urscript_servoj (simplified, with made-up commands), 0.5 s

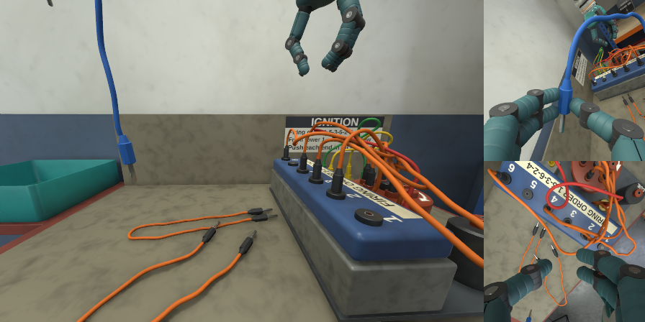R joints 132 59 -97 83 -57 93 13, 492 -155 1166, 0 0 -100, -81 -59 0, 27, tips 0 -23 145, 12 22 147, -12 22 147. L joints 72 93 -38 85 164 -59 -16, 528 288 1292, 40 -90 -17, -69 -18 -70, 9, tips 0 14 145, 12 -12 147, -12 -13 147. Torso joints 467. Base. Head -4 13. Camera 201 -7 1068, 97 -7 -23, -7 -100 0
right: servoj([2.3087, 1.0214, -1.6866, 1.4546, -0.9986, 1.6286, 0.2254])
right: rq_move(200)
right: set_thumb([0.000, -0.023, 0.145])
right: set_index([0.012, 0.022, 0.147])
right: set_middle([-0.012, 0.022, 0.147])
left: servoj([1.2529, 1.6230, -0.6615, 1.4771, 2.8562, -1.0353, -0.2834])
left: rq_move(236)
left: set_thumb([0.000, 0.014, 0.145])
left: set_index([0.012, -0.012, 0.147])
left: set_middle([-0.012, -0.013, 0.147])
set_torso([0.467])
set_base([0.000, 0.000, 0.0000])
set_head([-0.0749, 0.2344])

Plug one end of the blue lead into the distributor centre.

right: servoj([2.2753, 1.0160, -1.6633, 1.4503, -1.0136, 1.6346, 0.2285])
left: servoj([0.9840, 1.5244, -0.3515, 1.5321, 2.8452, -0.9462, -0.1808])
left: rq_move(255)
left: set_thumb([0.000, 0.000, 0.139])
left: set_index([0.012, -0.002, 0.142])
left: set_middle([-0.012, -0.002, 0.142])
set_torso([0.470])
set_base([0.000, 0.000, 0.0001])
